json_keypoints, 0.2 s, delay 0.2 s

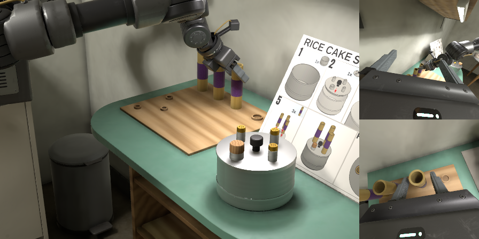R 700 -33 110, 66 15 -74, 22 -97 1, 56. L 539 192 361, 75 -66 -7, -66 -75 -3, 110. Camera 55 -1461 734, 28 85 -44, 95 -32 -1
{"right": {"points": [621.7, -50.1, 199.2, 691.8, 4.5, 110.0, 708.9, -69.6, 110.5]}, "left": {"points": [448.3, 270.7, 369.4, 495.7, 143.2, 358.6, 581.3, 241.0, 363.0]}}

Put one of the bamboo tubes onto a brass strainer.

{"right": {"points": [621.7, -50.0, 199.9, 696.4, -14.9, 111.0, 704.5, -50.0, 111.2]}, "left": {"points": [448.3, 270.8, 369.4, 495.7, 143.3, 358.5, 581.3, 241.0, 362.9]}}
